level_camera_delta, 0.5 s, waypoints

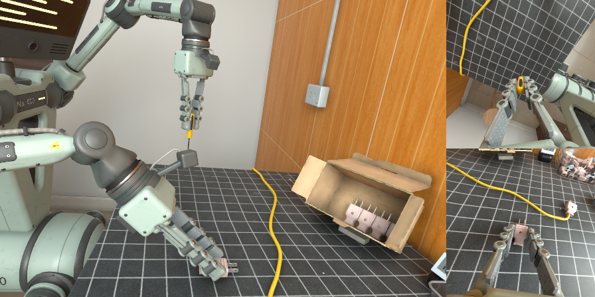R 12 289 367, 70 71 8, 11 0 -99, 28. L -66 141 675, 0 100 -1, -69 0 -72, 14. Camera 314, 3 29 96, 99 -10 0

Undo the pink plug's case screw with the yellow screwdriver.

R485493557499483504472 L500500500500500500486
